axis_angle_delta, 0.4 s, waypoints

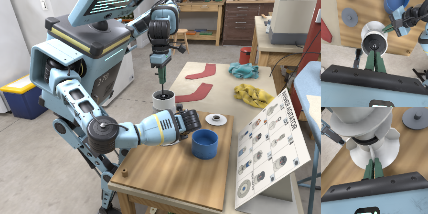R 472 -126 820, -46 48 -75, 72 69 0, 5. L 416 -68 1055, 1 0 -100, -6 -100 0, 6. Camera 698 -890 1443, -29 81 -51, 95 31 -5

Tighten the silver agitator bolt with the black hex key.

right position: 0.0 0.0 0.0; rotation: 0.09 0.21 0.97 0.4; gripper: 0.0
left position: -0.1 -0.1 0.0; rotation: -0.01 0.00 1.00 42.5; gripper: 0.0
